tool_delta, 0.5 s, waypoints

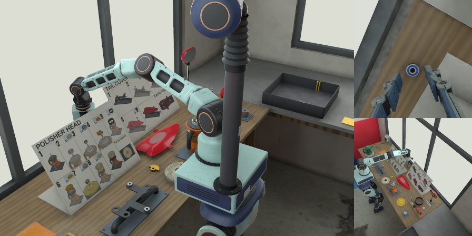R -417 1030 1556, 0 100 6, 99 -1 16, 47. Base. Camera 1093, -1 51 86, 100 1 0

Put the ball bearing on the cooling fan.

R499500537500500500500
